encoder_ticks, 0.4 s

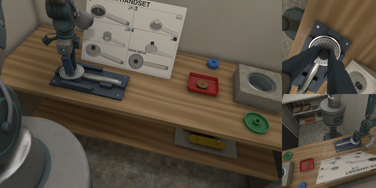R joints 1 45 112 1 23 88, 533 -5 52, 0 0 -100, 100 1 0, 28. Torso joints 266. Base. Camera -133 -234 642, 67 -7 -74, -1 -100 9
2055,2562,3318,2055,2310,3055,28,266,0,0,2048

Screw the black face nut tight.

2066,2560,3323,2043,2311,3583,18,266,0,0,2048
